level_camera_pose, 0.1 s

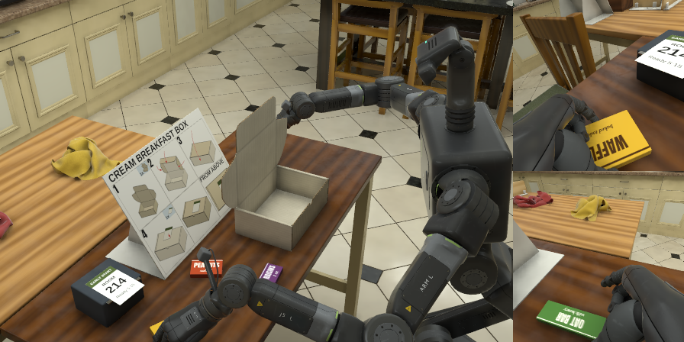R -8 921 1569, -26 80 -54, -91 -1 42, 69, tips 15 -10 124, 15 104 124, 6 44 74, -10 40 66, -21 39 59. L -185 953 841, -24 91 34, 83 2 56, 46, tips 15 -5 125, 15 -87 125, 6 -44 74, -10 -40 66, -22 -39 60. Base. Camera 969, 0 53 85, 100 1 0
R498730642474580446409499542069t500500500i500500500m500500500r500500500l500500500 L454738460476591534583502556046t500500500i500500500m500500500r500500500l500500500 B500500500

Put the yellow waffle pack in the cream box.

R498730642474580446409499542070t500499500i499499500 L454739460476591534583501556029t501473498i502528497m500500497r500500497l501500498
